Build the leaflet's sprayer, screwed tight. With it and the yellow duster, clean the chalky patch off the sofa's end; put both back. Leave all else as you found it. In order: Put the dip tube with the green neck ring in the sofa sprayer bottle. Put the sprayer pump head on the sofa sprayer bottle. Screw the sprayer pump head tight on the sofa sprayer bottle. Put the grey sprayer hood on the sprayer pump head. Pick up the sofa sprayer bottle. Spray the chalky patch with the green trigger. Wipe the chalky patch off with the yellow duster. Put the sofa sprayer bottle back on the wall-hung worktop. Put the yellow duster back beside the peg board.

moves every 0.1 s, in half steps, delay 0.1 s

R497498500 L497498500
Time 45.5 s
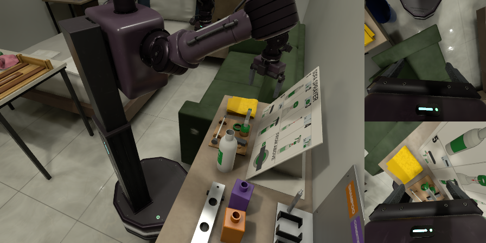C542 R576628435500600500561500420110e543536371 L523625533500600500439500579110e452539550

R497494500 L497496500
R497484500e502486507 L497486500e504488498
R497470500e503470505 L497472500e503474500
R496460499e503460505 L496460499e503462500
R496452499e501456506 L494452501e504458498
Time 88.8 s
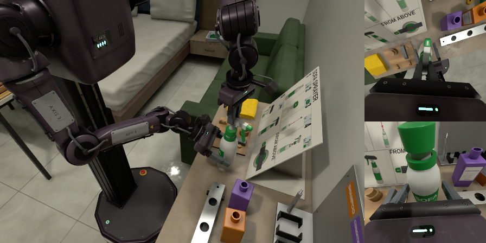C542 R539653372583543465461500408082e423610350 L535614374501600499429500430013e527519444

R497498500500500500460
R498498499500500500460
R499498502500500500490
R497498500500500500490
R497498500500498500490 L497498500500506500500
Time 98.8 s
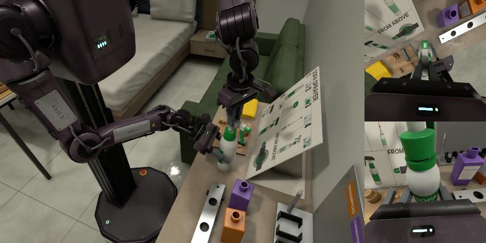C542 R539653372582543462458499409059e424611352 L535616374500600500419500442015e525514441

hold
hold
L496500502500510500523
hold
hold
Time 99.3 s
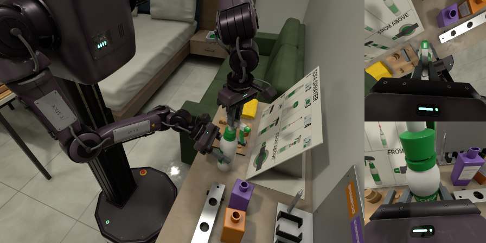C542 R539653372582542462458499409059e424611352 L535616374500600499418500442015e525514441

hold
hold
R495500496
L498494499
L497480500
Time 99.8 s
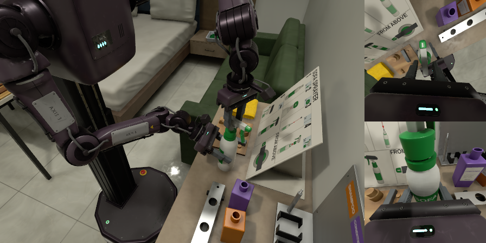C542 R539653372584542465462500408059e423611349 L535616374500600500416500445038e525514441

L499468504
L507466516501496498500
L520476532501490498500
L532498552500484500500
L544518570500480500500
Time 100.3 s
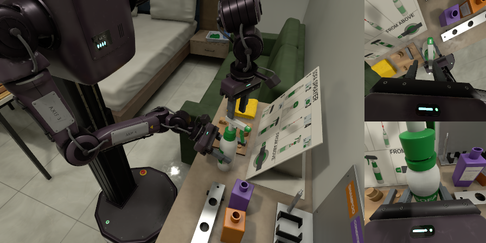C542 R539653372584542465462500408059e423611350 L538610378501600500419501441038e525511445

L545532571500480500500
L540542564500480500500
L530552551500480500500
L521564541500482500500
L515576526501482498500
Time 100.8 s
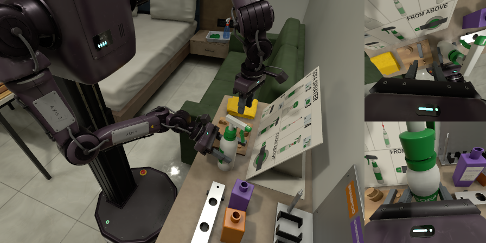C542 R539653373584543465462500408059e423611350 L549621395500600500432500427038e528517458

L509584518501482498500e512562495
L505590512500482500500e511566493
L505588512500484500500
L504570508500488497500
L501548506500490497500
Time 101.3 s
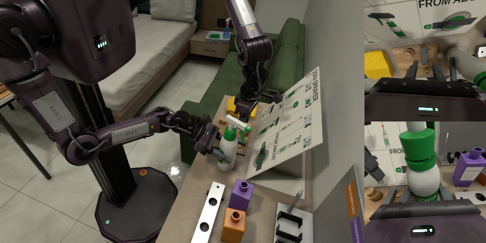C542 R539653372584543465462500408059e423611350 L552647400500600501445501417038e531534457

L499522502
hold
hold
hold
hold
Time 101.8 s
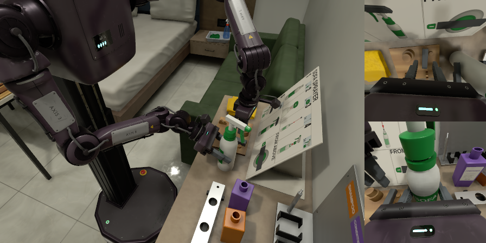C542 R539653372584543465462500408059e423611350 L553650401501600501447501415038e531536457

L492512504500498500500
L486528507499496502500
L482542509499496502500
L482546509500494500500
L484544507
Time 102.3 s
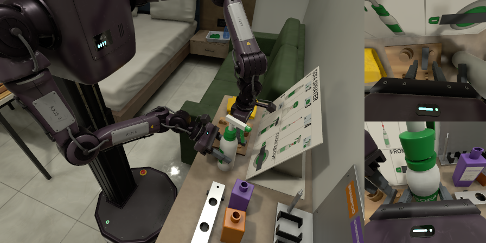C542 R539653373584543465462500408059e423611350 L550658402499600500450500413038e531541457

L489540504500498500500
L493534502
L496526502
L497518500e496522499
L497512500498500499462e497526503
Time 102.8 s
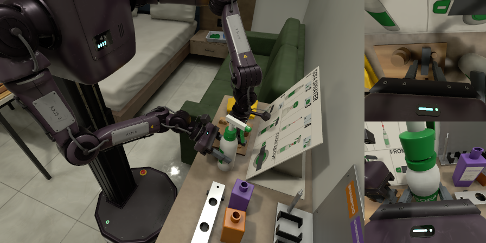C542 R539653372584543465462500408059e423611350 L549667403499600500451500413038e531548456

L497506500
L497502500
hold
hold
hold
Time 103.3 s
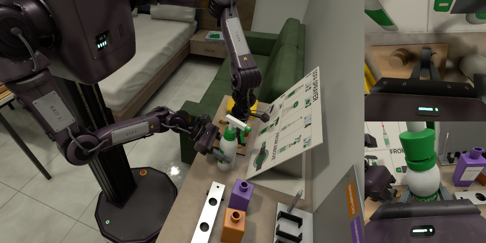C542 R539653372584543465462500408059e423611350 L549669403500600499451499413021e530550457

hold
hold
L498482499
L498464499
L497444497
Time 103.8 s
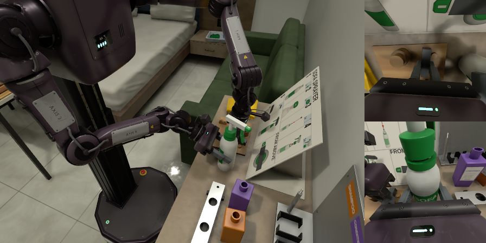C542 R539653372584543465462500408059e423611350 L549666403500600499451499413020e531549457

L495430496497502500500
L494414492493506499500
L493400486488510498500
L493394484487514497500
L494392482486514499500e493446543
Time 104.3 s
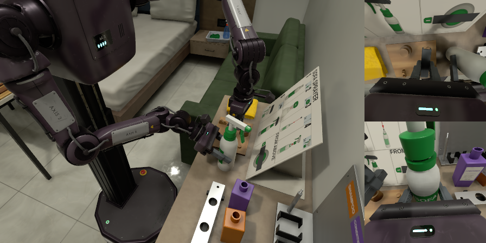C542 R539653372584543465462500408059e423611350 L548644401501600492446494416020e531537466

L494392482484512497500e489448538
L493392481484512497500
L491398480487514500500
L490406474491514498500
L487428463500514497500
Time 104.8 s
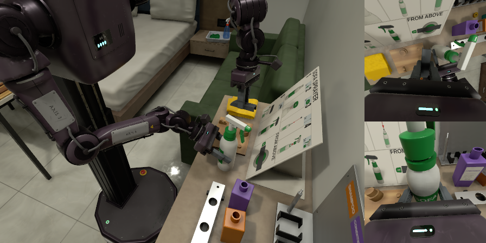C542 R539653373584542465462500408059e423610350 L547613395502598478434484426020e527522478

L481452451511516499500
L477478437521518499500
L474498431528518500500
L478504442527516499500e491482376
L482504462518510497500
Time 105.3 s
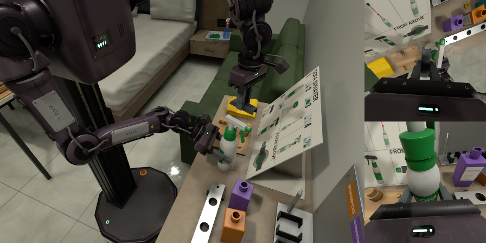C542 R539653372584543465462500408059e423611350 L542608379499600497423497436020e528516451

L488500483
L494498498503502500500
hold
hold
hold
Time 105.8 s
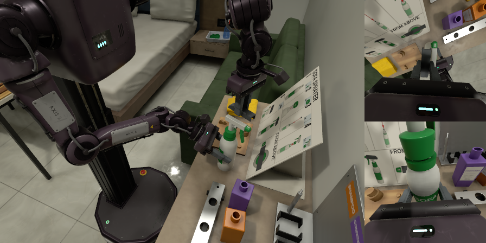C542 R539653373584543465462500408059e423611350 L541608377500600501422501438020e527515446

hold
hold
hold
hold
L492500501492498506500
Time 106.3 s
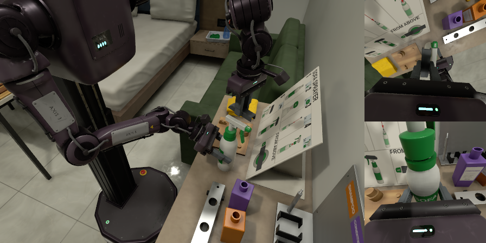C542 R539653372584543465462500408059e423611350 L541608377500600501422501438020e527515446

L484502497486494514500
L478502495479492522500
L473504495477492525500
L477506496481494520500
L484508497489496514500
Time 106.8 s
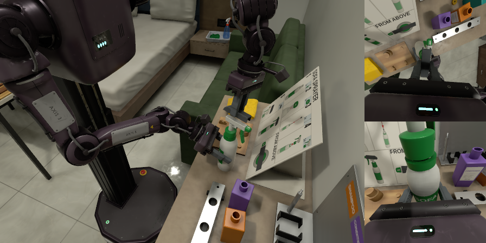C542 R539653372584543465462500408059e423611350 L536609376484598485427478435020e529520455

L491506495495498506500
L493506496
L494502495
L491500495
L493500496505500494500
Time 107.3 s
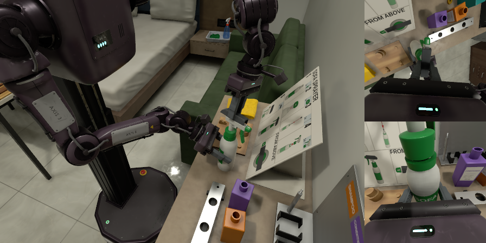C542 R539653372584543465462500408059e423611350 L534611375480596481429473435020e530523458

L494500498510500488500
L496500499513500485500
L496500499514500486500
L496500499514500486500
L497502500513500485500
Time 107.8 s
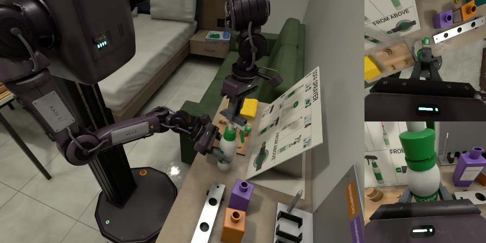C542 R539653372584542465462500408059e423611350 L534611374492599492427489433020e529520450

L497502500511500486500
L497502500509500489500
L499506502505500494500
L499508502
hold
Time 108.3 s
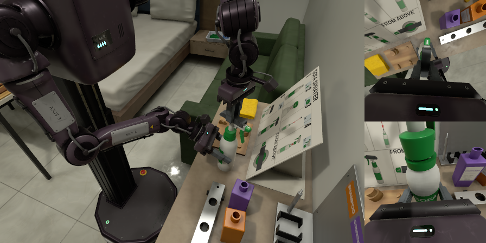C542 R539653372584543465462500408059e423611350 L534613374500600499427500432020e528519445

hold
L496500502
hold
L497498500
hold
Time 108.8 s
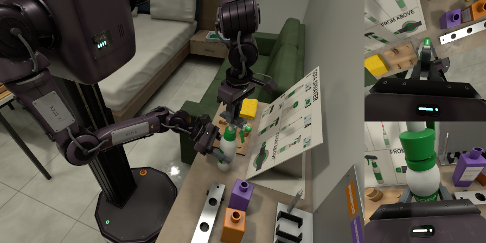C542 R539653372584543465462500408059e423611350 L534613375500600499427500432020e528519445

hold
hold
L500500497
L501504496
L500508497
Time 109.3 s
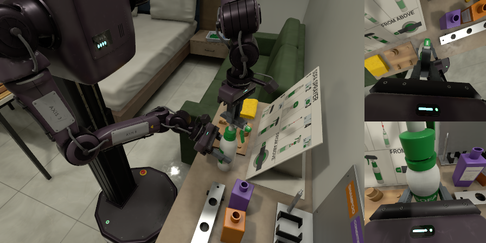C542 R539653372584543465462500408059e423611350 L535613374500600499427499432020e528519445

L498510499
L499514502
L499522502
L499526502
L499526502
